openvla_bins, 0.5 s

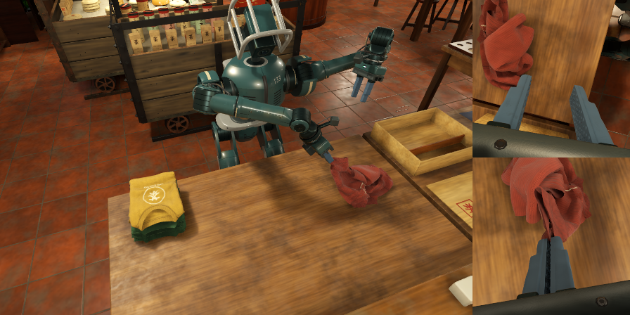R 324 4 1035, 60 57 56, 29 49 -82, 2. L 458 -228 1104, -17 87 47, -31 -50 81, 43. Base. Camera 1691, -2 -73 -68

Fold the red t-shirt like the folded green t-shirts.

90 92 97 115 134 119 0 128 128 128 128 128 128 101 128 128 128
